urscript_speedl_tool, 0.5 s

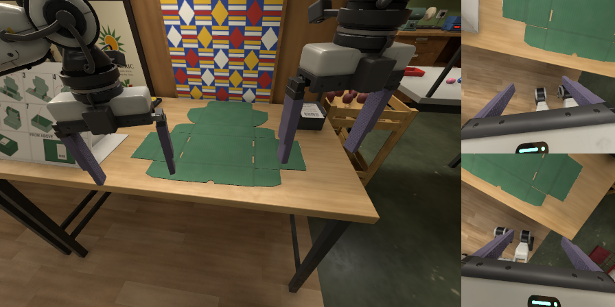R 160 210 263, 0 100 0, 98 0 22, 128. L -193 275 270, 0 100 0, 98 0 22, 128. Base. Camera 1184, 0 64 77, 100 0 0

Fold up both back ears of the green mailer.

speedl(in_tool([0.000, 0.001, 0.001, 0.00, 0.00, 0.00]), a=5) # right
rq_move(0) # right
speedl(in_tool([0.000, 0.001, 0.001, 0.00, 0.00, 0.00]), a=5) # left
rq_move(0) # left
set_base([0.224, -0.014, -0.246])
